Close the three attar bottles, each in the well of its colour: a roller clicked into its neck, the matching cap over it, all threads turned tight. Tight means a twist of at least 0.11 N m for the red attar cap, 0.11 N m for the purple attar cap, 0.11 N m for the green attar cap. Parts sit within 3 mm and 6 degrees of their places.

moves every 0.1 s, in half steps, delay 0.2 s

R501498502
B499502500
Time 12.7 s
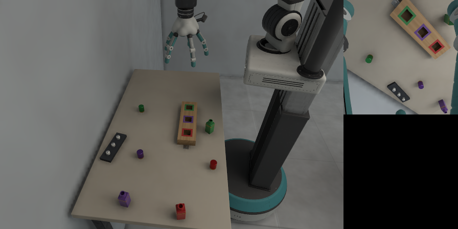C544 R511612460500600500471500404158t500410647i585472647m553573647r447573647l415472647e599501477

B498507500
B496514500
B494520500
B492526500
B490532500
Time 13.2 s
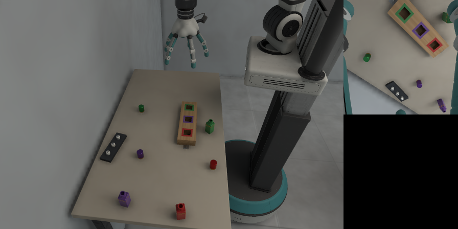C544 R511612456500600500471500404158t500410647i585472647m553573647r447573647l415472647e599502474

B489538500
B488542499
B487545499
B486547500
B485549500
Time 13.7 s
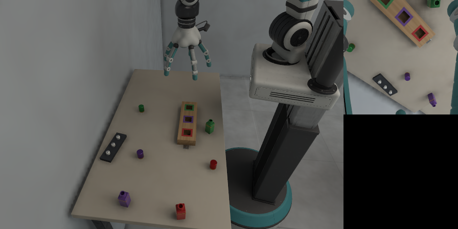C544 R511612435500600500471500404158t500410647i585472647m553573647r447573647l415472647e599502454

R504498502 B485551500
B485551500
B485550500
B486548499
B487545499
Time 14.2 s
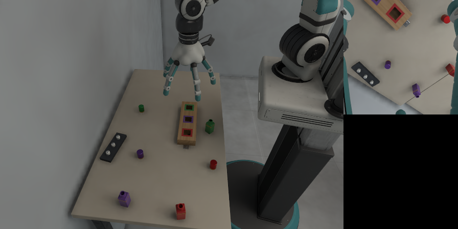C544 R511612403500600500471500404158t500410647i585472647m553573647r447573647l415472647e599501420

B488541500
B489537500
B490533500
B491527500
B493521500
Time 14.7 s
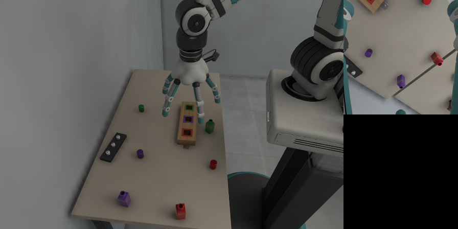C544 R511612382500600500471500404158t500410647i585472647m553573647r447573647l415472647e599501400

B496515500
B498508500
hold
hold
hold
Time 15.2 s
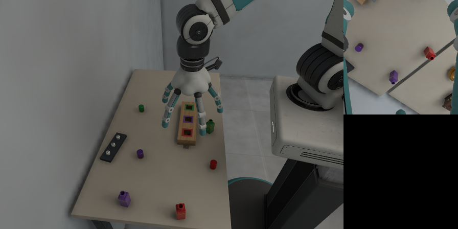C544 R511612372500600500471500404158t500410647i585472647m553573647r447573647l415472647e599501389

hold
hold
hold
hold
hold
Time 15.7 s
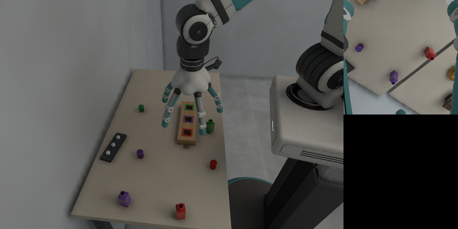C544 R511612372500600500471500404158t500410647i585472647m553573647r447573647l415472647e599501389

R503496501t500503500i497501500m498498500r502498500l503501500
R501494497500498500500t500506500i494502500m496495500r504495500l506502500
R501496490t500509500i491503500m495493500r505493500l509503500
R499500484500498500500t500510500i491503500m494492500r506492500l509503500
R497508476500496500500t500509500i490503500m494491500r506491500l510503500
R497516469t500507500i490503500m494491500r506491500l510503500
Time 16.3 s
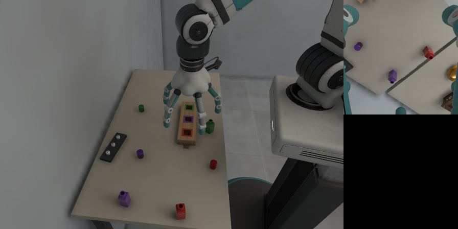C544 R510612370500600500472500404144t500420647i576475647m547565647r453565647l424475647e598502389

R497524464498498501500t500505500i490503500m494491500r506491500l510503500
R495530461498496501500t500505500i490504500m494491500r506491500l510504500
R494534457t500506500i490504500m494491500r506491500l510504500
R495536454500498500500t500507500i490504500m493491500r507491500l510504500
R495538454500496500500t500508500i489503500m493491500r507491500l511503500
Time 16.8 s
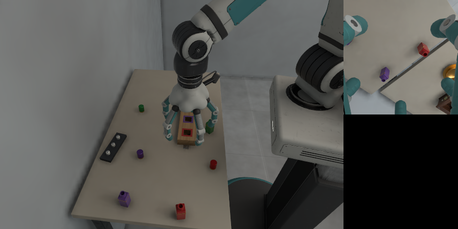C544 R508619359500600500475500403115t500430647i561481647m538551647r462551647l439481647e591503386

R494540457t500509500i489503500m493491500r507491500l511503500
R494540457498498501500t500509500i489503500m493491500r507491500l511503500
R496542455498496501500t500509500i489504500m493491500r507491500l511504500
R495544458t500509500i489504500m493491500r507491500l511504500
R495544461498498501500t500509500i489504500m493490500r507490500l511504500
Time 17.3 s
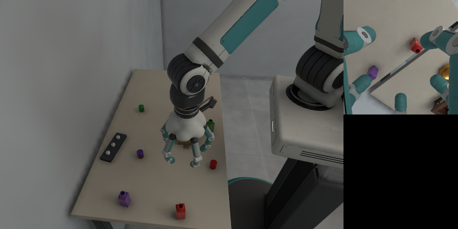C544 R506630348500600500478501403087t500443647i546485647m528539647r472539647l454485647e583506380

R497546464500496500500t500510500i489504500m493490500r507490500l511504500
R498548466t500511499i489503499m493490499r507490499l511503499
R499552468498496501500t500511499i494502499m497495499r503495499l506502499
R496554472t500511500i495501500m498496500r502496500l505501500
R497554476498498501500t500511500
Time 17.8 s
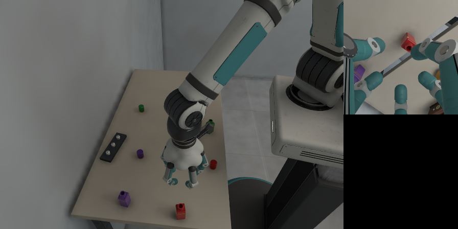C544 R505645336501600501481501402051t500460646i529491647m518524647r482524647l471491647e570513371

R499556479500498500500t500503499i493502498m495494498r505494498l507502498
R500554486500496500500t500514493i477507488m486481488r514481488l523507488
R500550488t500502500i501500500m500501500r500501500l499500500
R502544492498498501500t500504499i496501498m498497498r502497498l504501498
R502538496498496501500t500510496i489504494m493491494r507491494l511504494
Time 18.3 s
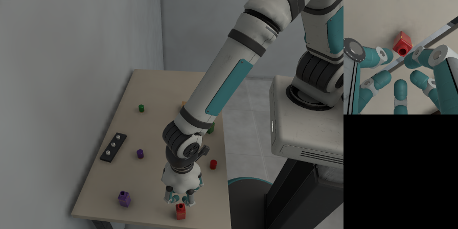C544 R504660330501600501484501401022t500475643i515495641m509513641r491513641l485495641e563519365

R502530499t500498502i508498503m505507503r495507503l492498503
R503522501500498500500m507510505r493510505
R503514501
R503508501501498502500
Ri502499501l498499501
